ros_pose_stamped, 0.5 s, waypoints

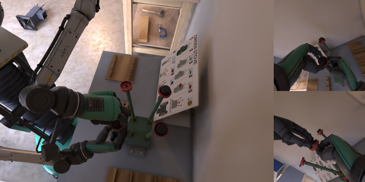R 493 113 346, -8 98 18, 99 6 8, 0, tips 17 47 121, 23 53 125, 6 44 122, -10 43 56, -22 42 51. L 493 85 403, 7 18 -98, -76 -62 -17, 25, tips 15 -27 124, 24 -67 126, 6 -67 126, -10 -41 66, -21 -39 60. Base. Camera 633 -29 883, -26 42 -87, 84 55 2
right_pose: {position: {x: 0.4933, y: 0.1130, z: 0.3465}, orientation: {x: -0.414, y: -0.487, z: -0.544, w: 0.543}}
right_gripper: {position: 0.0000}
right_thumb: {thumb_x: 0.0168, thumb_y: 0.0475, thumb_z: 0.1214}
right_index: {index_x: 0.0227, index_y: 0.0531, index_z: 0.1251}
right_middle: {middle_x: 0.0062, middle_y: 0.0443, middle_z: 0.1221}
right_ring: {ring_x: -0.0101, ring_y: 0.0434, ring_z: 0.0556}
right_little: {little_x: -0.0218, little_y: 0.0416, little_z: 0.0510}
left_pose: {position: {x: 0.4929, y: 0.0854, z: 0.4025}, orientation: {x: -0.901, y: 0.422, z: 0.006, w: 0.097}}
left_gripper: {position: 0.0249}
left_thumb: {thumb_x: 0.0151, thumb_y: -0.0273, thumb_z: 0.1244}
left_index: {index_x: 0.0242, index_y: -0.0671, index_z: 0.1257}
left_middle: {middle_x: 0.0062, middle_y: -0.0673, middle_z: 0.1262}
left_ring: {ring_x: -0.0099, ring_y: -0.0406, ring_z: 0.0659}
left_little: {little_x: -0.0215, little_y: -0.0389, little_z: 0.0596}
base: {forward: 0.0000, left: 0.0000, turn_left: 0.000}

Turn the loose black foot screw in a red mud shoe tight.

right_pose: {position: {x: 0.4962, y: 0.1037, z: 0.3445}, orientation: {x: -0.417, y: -0.485, z: -0.546, w: 0.542}}
right_thumb: {thumb_x: 0.0212, thumb_y: 0.0796, thumb_z: 0.1003}
right_index: {index_x: 0.0183, index_y: 0.0282, index_z: 0.1111}
right_middle: {middle_x: 0.0042, middle_y: 0.0354, middle_z: 0.1170}
right_ring: {ring_x: -0.0102, ring_y: 0.0437, ring_z: 0.0553}
right_little: {little_x: -0.0211, little_y: 0.0408, little_z: 0.0518}
left_pose: {position: {x: 0.4945, y: 0.0839, z: 0.4022}, orientation: {x: -0.625, y: 0.774, z: 0.052, w: 0.087}}
left_gripper: {position: 0.0044}
left_thumb: {thumb_x: 0.0205, thumb_y: -0.0698, thumb_z: 0.1034}
left_index: {index_x: 0.0209, index_y: -0.0441, index_z: 0.1173}
left_middle: {middle_x: 0.0052, middle_y: -0.0436, middle_z: 0.1146}
left_ring: {ring_x: -0.0099, ring_y: -0.0406, ring_z: 0.0629}
left_little: {little_x: -0.0205, little_y: -0.0389, little_z: 0.0566}
